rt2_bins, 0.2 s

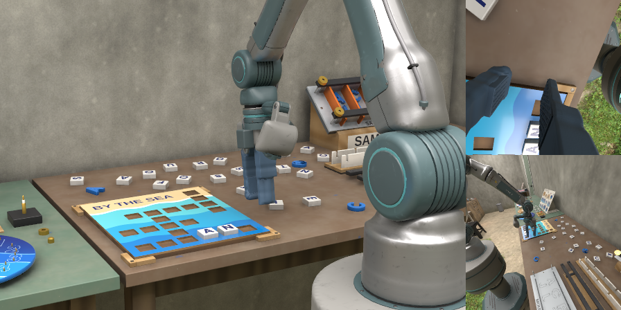R 446 -107 59, -18 6 -98, -94 28 19, 37. Base. Camera -559 899 528, 71 -65 -26, -68 -74 0

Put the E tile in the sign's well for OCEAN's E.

0 131 91 127 128 128 125 149 128 128 128
